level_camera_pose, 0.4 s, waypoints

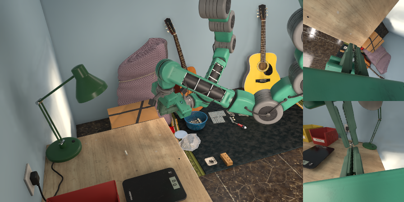R -29 668 1001, -89 -1 -45, -42 -38 83, 3. L -20 654 1000, -18 93 33, -57 -37 74, 8. Base. Camera 1721, -5 52 86, 100 9 0
R493667500411499455458462583003 L495664500482593533443463574008 B500500500

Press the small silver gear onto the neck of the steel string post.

R493667500411500455458462583001 L495664500482593532444463574023
